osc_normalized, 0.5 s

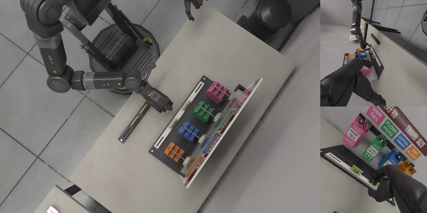R 495 -187 92, 33 -2 -94, 94 3 33, 17, tips 15 31 124, 24 63 126, 7 63 125, -10 40 66, -22 39 59. L 358 242 202, 66 0 -75, 0 100 0, 96, tips 15 12 123, 24 -106 124, 7 -107 125, -10 -40 65, -21 -39 59. Base. Camera 572 -341 1302, -8 11 -99, 80 60 0

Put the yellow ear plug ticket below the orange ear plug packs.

[-0.459, -0.401, 0.125, 0.034, 0.111, -0.011, 0.65, 0.000, 0.000, 0.000, 0.000, 0.000, 0.000, 0.000, 0.000, 0.000, 0.000, 0.000, 0.000, 0.000, 0.000, 0.000, -0.002, -0.002, 0.001, 0.000, 0.000, 0.000, -1.00, 0.000, 0.000, 0.000, 0.000, 0.000, 0.000, 0.000, 0.000, 0.000, 0.000, 0.000, 0.000, 0.000, 0.000, 0.000, 0.000, 0.000, 0.000]
